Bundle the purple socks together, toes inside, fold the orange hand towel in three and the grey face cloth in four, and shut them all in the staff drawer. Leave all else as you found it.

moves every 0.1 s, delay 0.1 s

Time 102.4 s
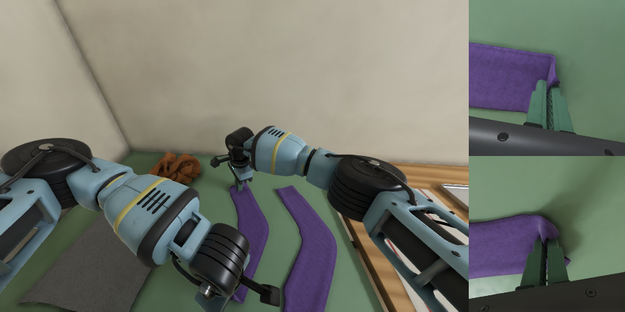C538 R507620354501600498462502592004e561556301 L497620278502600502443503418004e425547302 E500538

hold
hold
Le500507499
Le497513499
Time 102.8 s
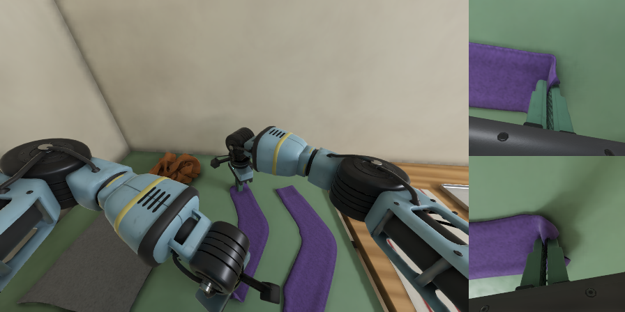C538 R507620354501600498462502592004e561556301 L497620278502600502443503418004e425548302 E500538

Le497519498
R501502499 L501501501e497520498
R503494499 L502493501e499509499
R505483499 L504482500500500499500
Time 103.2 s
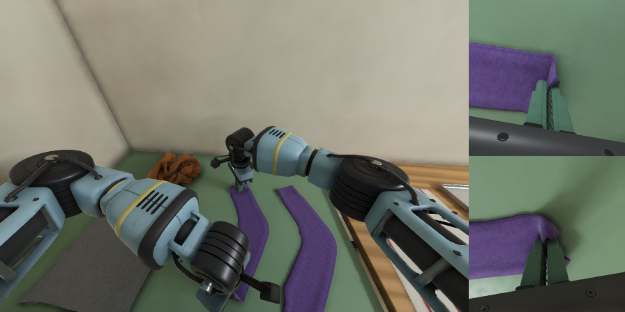C538 R507620353501600498462502592004e562556301 L497619278502600502443503418003e424554301 E500538

R508468499 L508469499500501498500
R512459498500501500500 L511460498499502497500
R518459497 L515460497
R524466496499501500500 L521466497499501497500
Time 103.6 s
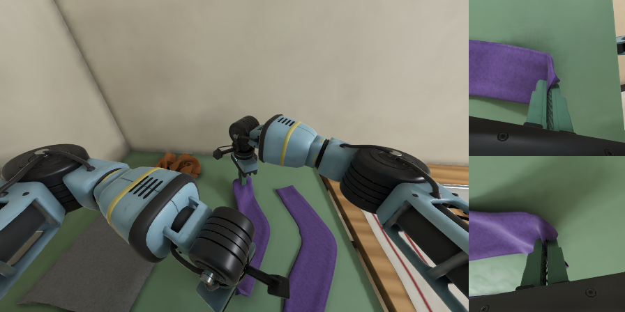C538 R512605353501600498462502593004e569548302 L501605278505600501442504419003e426547302 E500538

R532474495499502500500 L529474496500501497500
R538482495 L535482495500501497500
R544488494500501500500 L540488494499501497500
R548491493500501500500 L543491494499502496500
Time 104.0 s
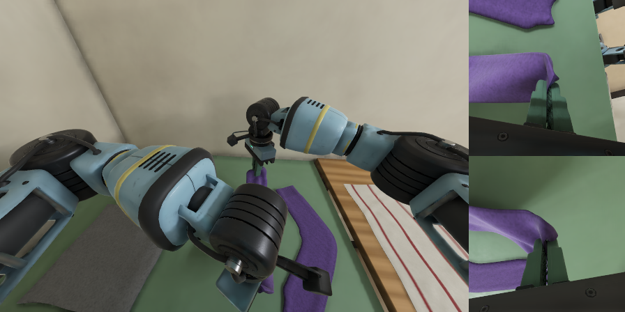C538 R526595350501600498464502593004e585544299 L514595276509600501441506420003e439543302 E500538

R549493493500502500500 L544493493500502496500e538494497
R548493493 L543494493500501496500
R548493493 L543494493499501496500
R546496493499501499500 L542495494499501496500
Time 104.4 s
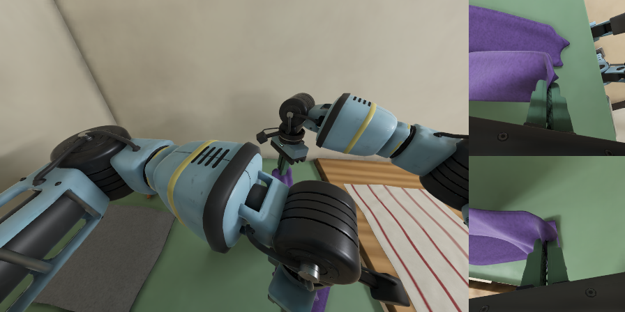C538 R547592347500600498466502594004e602543292 L533591273515599499440509421003e455541301 E500538

R540503494499502499500 L537502494500501497500
R532511495500501500500 L530510495500501498500
R523522496 L522521496500501498500
R514529498 L514529498e512521496
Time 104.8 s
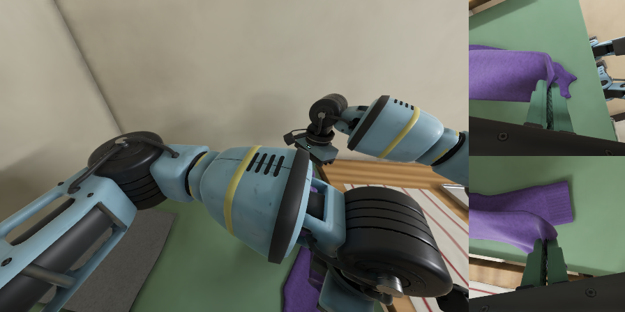C538 R563594344500600498468502595004e612545286 L548594270518598498439510422003e467544297 E500538

R503532500 L503532500500500501500e505527498
R494531501e496510502 L493531501501500503500e499526499
R486528503 L486528502501500504500
R482525504 L482525503501500505500
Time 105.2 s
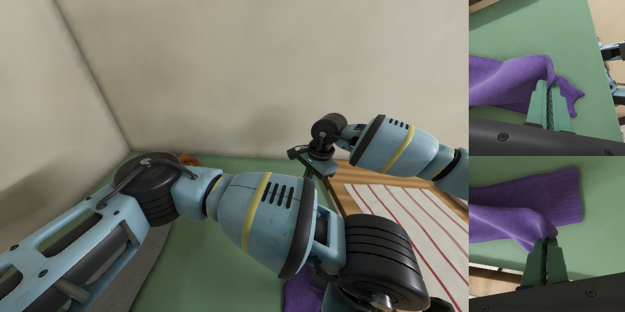C538 R563608344501600498467502594004e611550287 L548607270515599499438509422003e467554297 E500538

R480524503 L479523505501500506500
R480520504500500500510 L480520504501500506510
R484515505 L484515501501500505500
R490509505500500500522 L489509499501500504528
